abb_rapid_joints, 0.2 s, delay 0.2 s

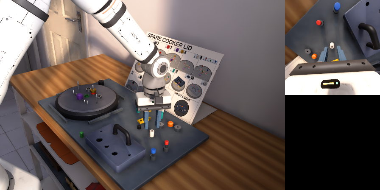R joints 29 32 106 0 42 112, 514 -254 66, 0 0 -100, -62 78 0, 29. Torso joints 502. Base. Camera -113 -517 557, 79 38 -48, 45 -89 3
MoveAbsJ [29.4,32.2,106.1,0.5,41.6,111.8], vmax, fine, tool0;
g_MoveTo 29.4;
Set_torso [502.2];
Set_base [0.0,0.0,0.0];

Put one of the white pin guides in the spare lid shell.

MoveAbsJ [29.4,33.8,106.2,0.5,40.0,111.2], vmax, fine, tool0;
Set_base [0.1,0.0,0.0];
